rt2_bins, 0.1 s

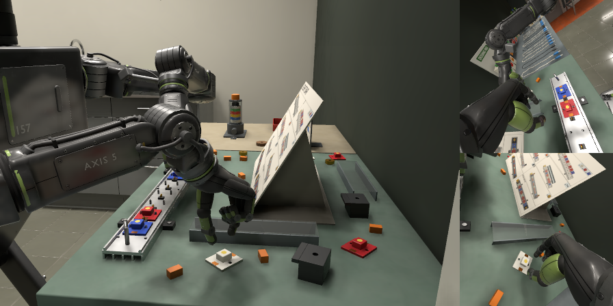R 517 -42 63, 0 -1 -100, 47 88 -1, 15, tips 15 26 124, 15 68 125, 6 44 75, -10 40 66, -21 39 60. L 350 77 141, 0 -1 -100, -46 89 -1, 15, tips 15 -25 125, 15 -68 125, 7 -43 72, -10 -40 66, -21 -39 59. Base. Camera 729 -573 368, -33 90 -28, 94 35 0

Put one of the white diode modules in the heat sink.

0 128 128 123 128 128 128 215 128 128 128 128 128 128 128 128 128 128 128 128 128 128 128 134 147 129 127 128 136 215 128 128 128 128 128 128 128 127 130 128 128 128 128 128 129 128 128 128
